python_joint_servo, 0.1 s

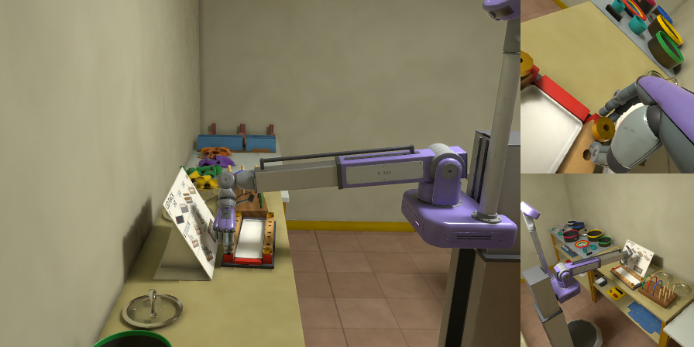R joints 5 82 266 37 -85 -98, 777 41 903, 1 -1 -100, 3 100 -1, 37, tips 15 21 122, 24 74 123, 6 74 123, -8 31 78, -18 32 70. Torso joints 707. Base. Camera 713 1623 1659, -2 -96 -29, -100 2 2
arm.servo_j([0.094, 1.434, 0.266, 0.638, -1.489, -1.707])
arm.gripper.move(0.037)
arm.move_thumb(0.015, 0.021, 0.122)
arm.move_index(0.024, 0.074, 0.123)
arm.move_middle(0.006, 0.074, 0.123)
arm.move_ring(-0.008, 0.031, 0.078)
arm.move_little(-0.018, 0.032, 0.070)
torso.move(0.707)
base.move(0.000, 0.000, 0.000)

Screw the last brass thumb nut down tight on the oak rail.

arm.servo_j([0.067, 1.442, 0.318, 0.563, -1.766, -2.075])
arm.move_middle(0.007, 0.074, 0.123)
arm.move_ring(-0.009, 0.031, 0.077)
arm.move_little(-0.018, 0.032, 0.071)
